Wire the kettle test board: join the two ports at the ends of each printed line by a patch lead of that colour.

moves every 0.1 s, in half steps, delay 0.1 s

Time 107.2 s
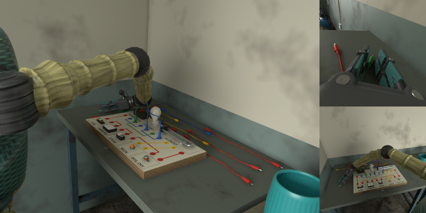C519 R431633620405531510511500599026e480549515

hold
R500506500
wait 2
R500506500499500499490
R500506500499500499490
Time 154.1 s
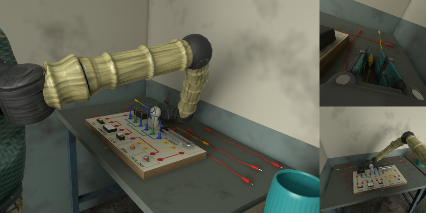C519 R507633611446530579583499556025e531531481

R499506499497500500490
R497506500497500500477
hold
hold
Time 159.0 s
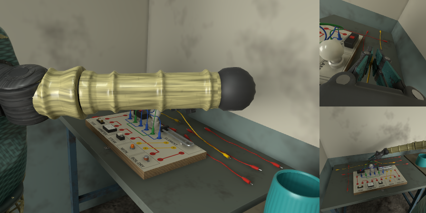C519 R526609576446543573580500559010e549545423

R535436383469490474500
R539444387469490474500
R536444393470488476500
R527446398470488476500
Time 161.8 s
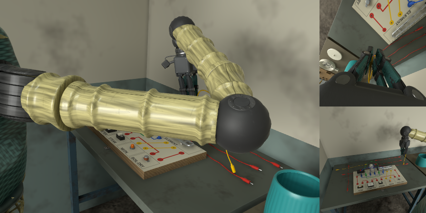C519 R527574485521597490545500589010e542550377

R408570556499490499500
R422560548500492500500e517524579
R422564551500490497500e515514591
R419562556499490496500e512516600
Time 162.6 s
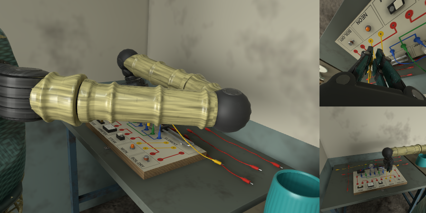C519 R488603510529595491531500595010e549560421

R453566534500494500500e493490568
R478560517e495498531
R498544504e500508500
R504526499
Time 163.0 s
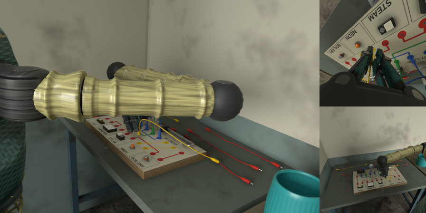C519 R480617516530595491528500596010e548558436

hold
hold
hold
hold
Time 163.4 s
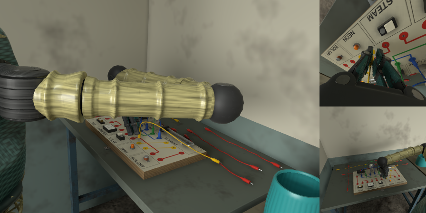C519 R481619516529595491528500596010e548559435

hold
hold
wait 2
R499506499
R497514497
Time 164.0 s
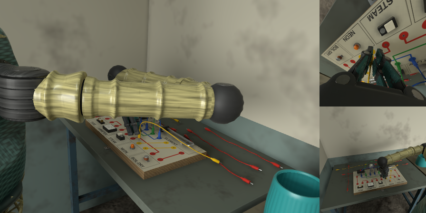C519 R481619516529595491528500596010e548559435

R497516497
R499514499
R500512500
R500512500
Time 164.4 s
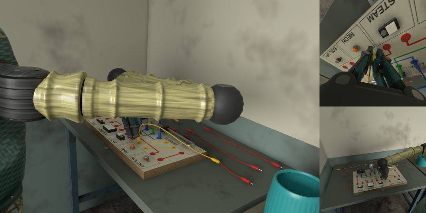C519 R480622515529595491528500596010e548560435

hold
R499504499500500500500
hold
hold
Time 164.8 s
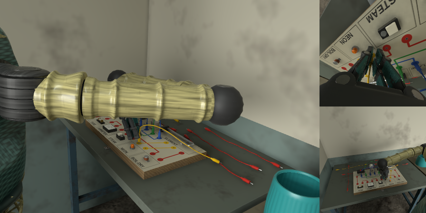C519 R481623516530595492528499596010e548561435

R499506499
R499512499
R500514500500500503500
R500516500
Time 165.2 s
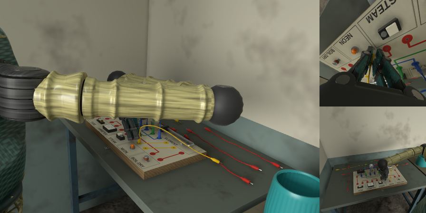C519 R481624515530595492528499596010e548561435

R501518499
R501518499501500504500
hold
hold
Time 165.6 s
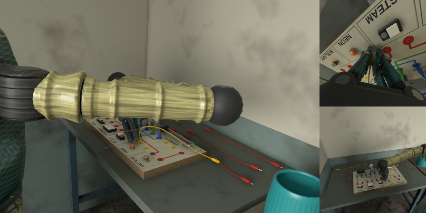C519 R481626515530595493527499596010e548561435

R500512500498500504500
R500506500499500501500
R500502500
R500500500500500500513
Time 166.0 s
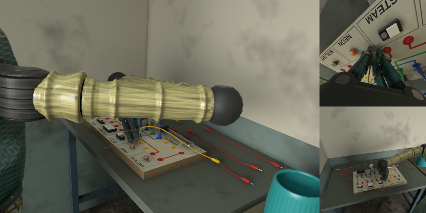C519 R481626515530595492527499596010e548561435

hold
hold
hold
hold
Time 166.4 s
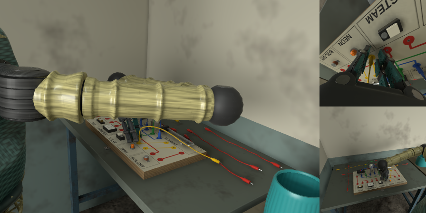C519 R481626515530595492527499596024e548561435

R497498500
hold
hold
hold
R490482504501500507500
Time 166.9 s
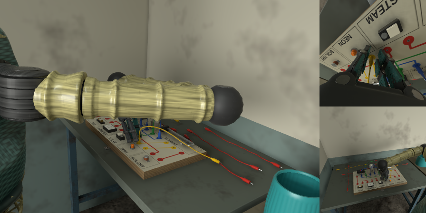C519 R480625515530595492527499596024e548561435

R478462506502500514500e500494494
R470446508505500520500
R467440508506500522500
R476440506505500514500
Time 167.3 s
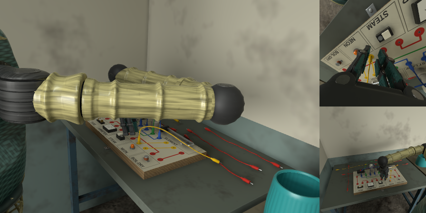C519 R476617517519598495527500596024e549560434

R489452502
R496474501500500503500
hold
hold
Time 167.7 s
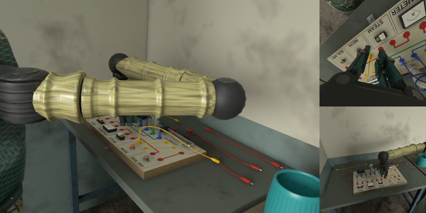C519 R473609517514599496527500596024e549555433

hold
B500500499
B500500489
B500500473
B500500460
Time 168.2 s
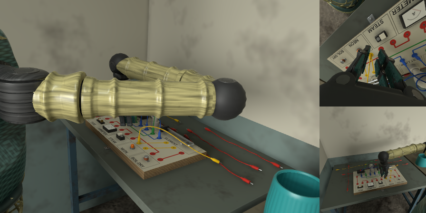C519 R474609516514599496528500596024e549555431

R502500496 B500500459
B500500469
hold
R497498505
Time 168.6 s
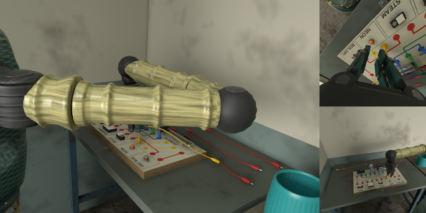C519 R484609503513599495539500592024e549556410

hold
hold
R499500499
hold
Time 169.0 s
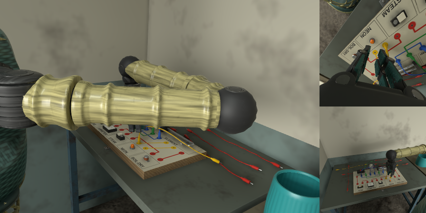C519 R484609503514599494539500592024e549555410

hold
hold
R513496496500484506500
R529492496498466513500
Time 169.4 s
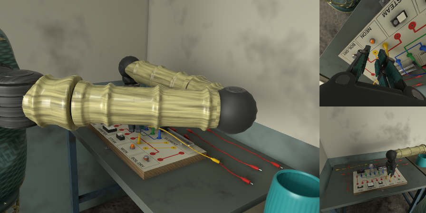C519 R484609503514599494539500592024e549555410

R544490493496450517500
R553490490495440521504
R559492488492434524500e494504446
R560492486487430522508e495504464
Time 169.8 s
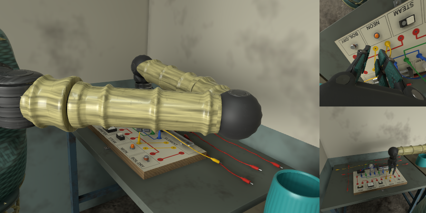C519 R493607501503600495505505600024e548555398

R562496488483428520500e499504487
R563500489481430517504e500504500
R564502488479430516500e501506513
R563500486478430512505
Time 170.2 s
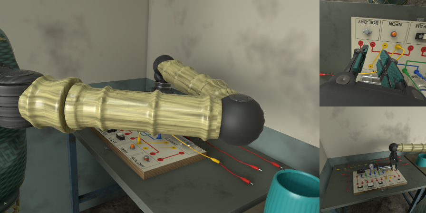C519 R507606498493598483454512588036e548556394

R564500488475428509500
R564500488474428504504
R566500489473428500500
R567500488473430497504
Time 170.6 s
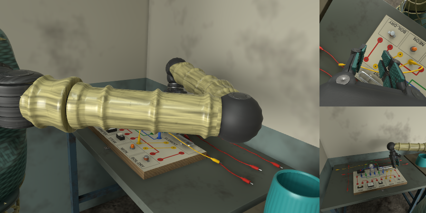C519 R521607495499593464416519550046e548556399

R569498487475430493500e497426521
R569496487477428489505e497424511
R579494486474420483500e496432501
R581496486474418480503e493442493
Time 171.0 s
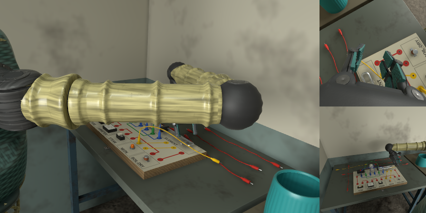C519 R534607493522586454403526502055e548547402

R574508490478426479500e494458476
R570516491486430478500e492468464
R570536491489430475500e494498446
R564554491491434475500
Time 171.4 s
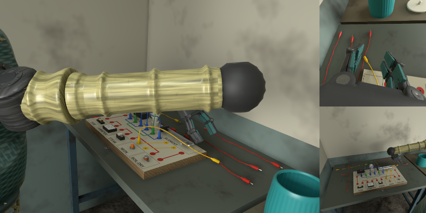C519 R551609490557573463422534447058e547537398

R551560494495446480500
R536552498498460486500
R516528499500478492500
hold
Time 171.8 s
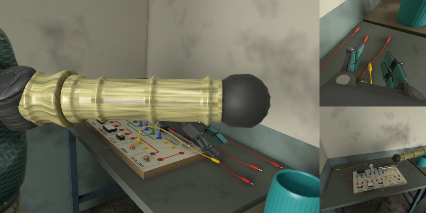C519 R563620488577562486454539420058e546543387

R497498503
hold
hold
hold
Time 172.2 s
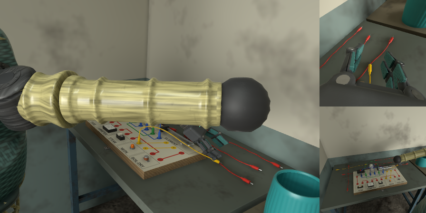C519 R564621488578561489457540419058e545544385

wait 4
R500498500
hold
hold
hold
R497504505491492505494
R497508511481484509480
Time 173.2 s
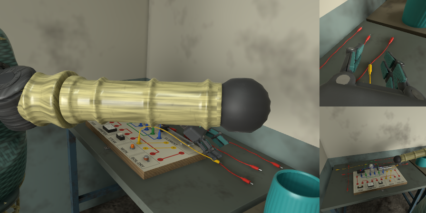C519 R564621488578561489457541419058e545544385

R496512517469476514500
R495518521462470515488
R496520522460470515500
R496522520464474511500e505484539
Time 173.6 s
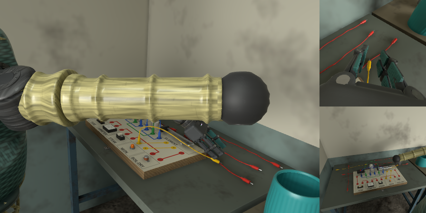C519 R563624492574566489469519407027e546541390

R496528514477482507500
R497532505490492504500
R499518501
hold
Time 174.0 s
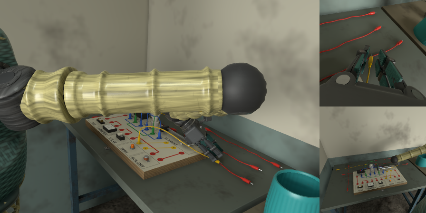C519 R563630495572568486481500402026e547539397

hold
R500498500
hold
hold
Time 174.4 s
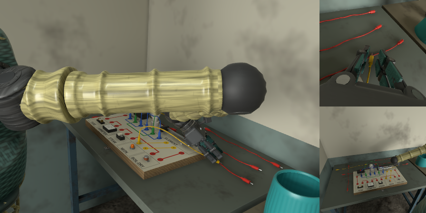C519 R563631495572568486481500402026e547539397

hold
R497502500500500497500
R499506501499500496474
R499504501499500496500
hold
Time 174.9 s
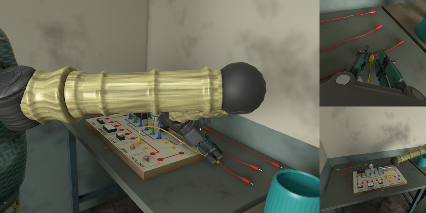C519 R563632495573567486481500402021e547539399

hold
R499494501
R499478501
R496456501500502503500
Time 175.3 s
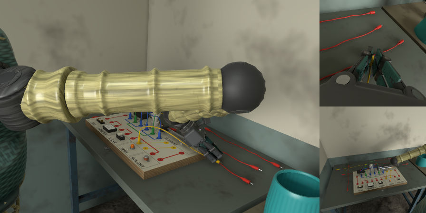C519 R563632495574566486481500402010e547539399

R487432504501506510500
R475418509503512519500e496488474
R458420516508522533500
R444430518513530545500
